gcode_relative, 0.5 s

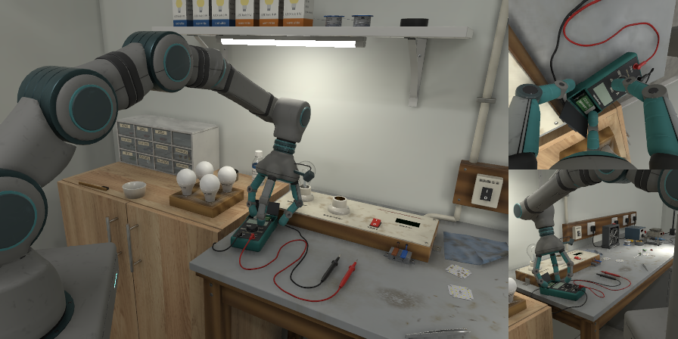R 516 381 43, -28 -15 -95, -96 6 27, 77, tips 0 -48 179, 42 24 179, -42 24 178. Camera 247 -525 498, 24 92 -32, 97 -24 2

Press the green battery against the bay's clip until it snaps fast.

G91 G1 X1.4 Y-3.1 Z-0.1 A0.0 B0.0 C0.0 S75.7
M100 (middle) 1.6 -0.5 0.5
